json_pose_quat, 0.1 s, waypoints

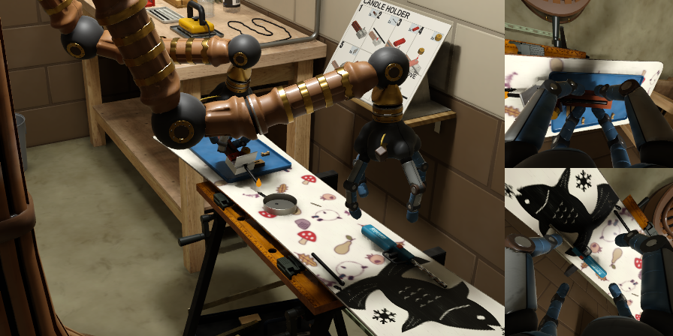R 582 -540 935, -1 -12 -99, 14 98 -12, 135, tips 0 -78 179, 77 0 179, 0 77 179, -76 0 179. L 564 16 876, 1 31 -95, -71 67 21, 34, tips 0 28 177, 27 3 177, -3 -26 177, -26 -4 177. Base. Camera -425 -1400 1654, 54 71 -44, 80 -60 0
{"right": {"position": [0.582, -0.540, 0.935], "rotation": [0.002, -0.069, -0.996, 0.059], "gripper": 0.135, "thumb": [0.000, -0.078, 0.179], "index": [0.077, 0.000, 0.179], "middle": [0.000, 0.077, 0.179], "ring": [-0.076, 0.000, 0.179]}, "left": {"position": [0.564, 0.016, 0.876], "rotation": [0.066, -0.378, 0.912, 0.144], "gripper": 0.034, "thumb": [0.000, 0.028, 0.177], "index": [0.027, 0.003, 0.177], "middle": [-0.003, -0.026, 0.177], "ring": [-0.026, -0.004, 0.177]}, "base": [0.000, 0.000, 0.000]}

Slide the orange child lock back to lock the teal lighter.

{"right": {"position": [0.577, -0.544, 0.938], "rotation": [0.001, -0.073, -0.996, 0.058], "thumb": [0.000, -0.077, 0.179], "index": [0.076, 0.000, 0.178], "ring": [-0.076, 0.000, 0.178]}, "left": {"position": [0.565, 0.015, 0.877], "rotation": [0.064, -0.377, 0.914, 0.137], "gripper": 0.018, "thumb": [-0.002, 0.015, 0.170], "index": [0.012, -0.011, 0.169], "middle": [0.011, -0.009, 0.167], "ring": [-0.010, 0.012, 0.168]}, "base": [0.000, -0.001, 0.000]}
